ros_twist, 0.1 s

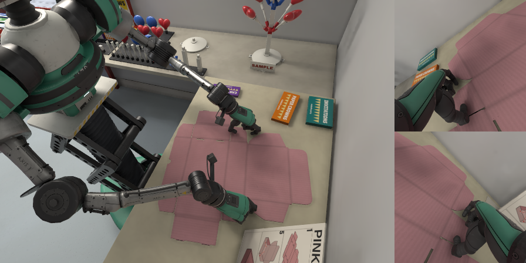R 612 -120 1, -4 -1 -100, 98 20 -4, 34, tips 15 14 109, 15 81 110, 6 43 74, -10 40 66, -22 39 60. L 557 186 1, -3 -2 -100, -98 -20 4, 33, tips 15 -14 109, 15 -81 111, 6 -43 74, -10 -40 66, -22 -39 60. Base. Camera 670 -374 773, -30 53 -79, 92 37 -11

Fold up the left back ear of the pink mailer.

right_twist: {linear: {x: -0.094, y: 0.024, z: 0.001}, angular: {x: 0.00, y: -0.03, z: -0.22}}
right_gripper: {position: 0.034}
right_thumb: {thumb_x: 0.000, thumb_y: 0.000, thumb_z: 0.000}
right_index: {index_x: 0.000, index_y: 0.000, index_z: 0.000}
right_middle: {middle_x: 0.000, middle_y: 0.000, middle_z: 0.000}
right_ring: {ring_x: 0.000, ring_y: 0.000, ring_z: 0.000}
right_little: {little_x: 0.000, little_y: 0.000, little_z: 0.000}
left_twist: {linear: {x: -0.038, y: 0.005, z: 0.001}, angular: {x: 0.02, y: 0.00, z: -0.17}}
left_gripper: {position: 0.034}
left_thumb: {thumb_x: -0.003, thumb_y: 0.010, thumb_z: 0.005}
left_index: {index_x: 0.000, index_y: 0.000, index_z: 0.000}
left_middle: {middle_x: 0.000, middle_y: 0.000, middle_z: 0.000}
left_ring: {ring_x: 0.000, ring_y: 0.000, ring_z: 0.000}
left_little: {little_x: 0.000, little_y: 0.000, little_z: 0.000}
cmd_vel: {linear: {x: 0.000, y: 0.000}, angular: {z: 0.00}}
